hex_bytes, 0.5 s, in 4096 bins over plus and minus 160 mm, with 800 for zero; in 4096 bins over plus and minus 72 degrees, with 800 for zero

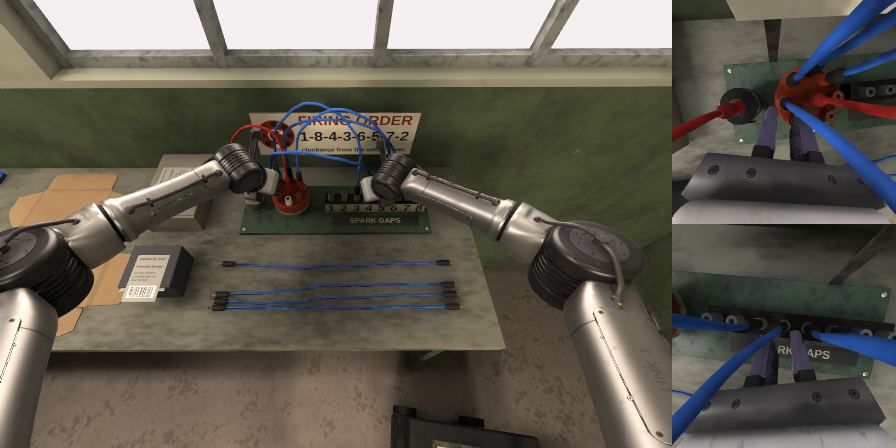R 101 600 473, -11 88 46, 96 -1 26, 19. L -171 571 471, 12 87 47, 97 0 -26, 19. Base. Head 0 58. Camera 708, 0 85 53, 100 0 0

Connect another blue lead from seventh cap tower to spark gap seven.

58C8DE54978565C644CC85A179958687C6649C7CC8800800800800800
